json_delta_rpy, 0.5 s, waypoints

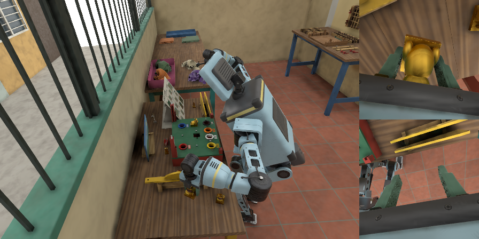R 402 -330 301, 0 0 -100, 34 -94 0, 66. L 302 547 98, 0 0 -100, -97 23 0, 56. Base. Camera 63 1210 1065, 30 -75 -58, -94 -32 -8

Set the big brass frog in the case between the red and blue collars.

{"right": {"position": {"x": -2.4, "y": 0.4, "z": 123.2}, "rotation": {"roll": 0.0, "pitch": -0.6, "yaw": 0.0}}, "left": {"position": {"x": 0.7, "y": 0.6, "z": 123.9}, "rotation": {"roll": 0.0, "pitch": -0.5, "yaw": 0.0}, "grip": 0.42}, "base": {"forward": 0.0, "left": 0.1, "turn_left": 0.0}}
